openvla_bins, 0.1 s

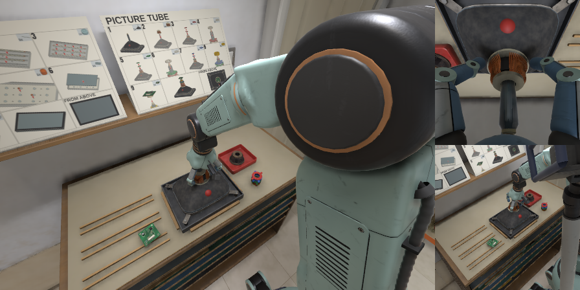R -64 98 652, -13 60 79, -99 -6 -11, 78, tips 0 -47 146, 41 24 146, -40 24 147. Base. Camera 662, 0 -74 -67

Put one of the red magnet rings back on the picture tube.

128 125 125 128 128 128 136 128 130 128 126 126 128 130 126 128 128 128 128
